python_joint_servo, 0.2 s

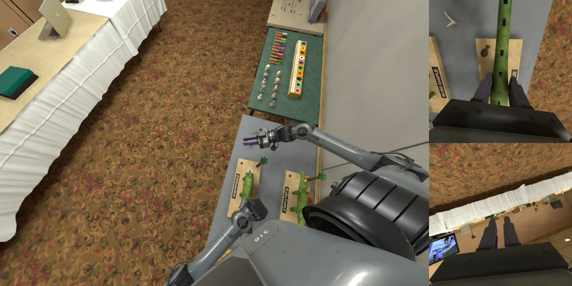R joints -34 55 6 101 -38 23 35, 355 -336 268, 51 72 -47, -74 64 19, 18. L joints 0 -1 -82 89 -10 -90 34, 77 -150 152, -1 -1 -100, 85 53 -1, 37. Torso joints 707. Base. Camera 206 -31 995, 30 -20 -93, -56 -83 0
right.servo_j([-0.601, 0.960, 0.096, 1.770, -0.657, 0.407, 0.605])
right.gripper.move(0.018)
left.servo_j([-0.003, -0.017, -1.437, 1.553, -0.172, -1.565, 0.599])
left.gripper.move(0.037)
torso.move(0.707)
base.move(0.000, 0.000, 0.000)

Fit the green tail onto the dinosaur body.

left.servo_j([-0.001, -0.015, -1.440, 1.544, -0.170, -1.553, 0.600])
left.gripper.move(0.028)
